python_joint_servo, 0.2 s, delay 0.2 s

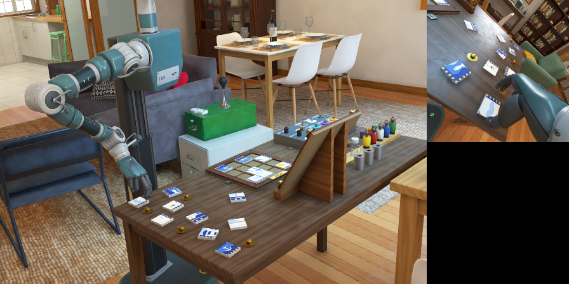R joints -37 82 -53 135 -43 -63 118, 156 -267 826, 0 0 -100, 99 -15 0, 70, tips 15 4 125, 24 89 125, 7 90 125, -10 40 66, -22 39 60. Torso joints 793. Base. Camera 1354 -1438 1605, -55 76 -34, 82 56 -7
arm.servo_j([-0.652, 1.433, -0.921, 2.362, -0.753, -1.098, 2.062])
arm.gripper.move(0.070)
arm.move_thumb(0.015, 0.004, 0.125)
arm.move_index(0.024, 0.089, 0.125)
arm.move_middle(0.007, 0.090, 0.125)
arm.move_ring(-0.010, 0.040, 0.066)
arm.move_little(-0.022, 0.039, 0.060)
torso.move(0.793)
base.move(0.000, 0.000, 0.000)

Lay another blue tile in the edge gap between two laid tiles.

arm.servo_j([-0.656, 1.434, -0.926, 2.343, -0.775, -1.078, 2.072])
arm.move_thumb(0.015, 0.005, 0.125)
arm.move_middle(0.007, 0.089, 0.126)
arm.move_little(-0.022, 0.039, 0.059)
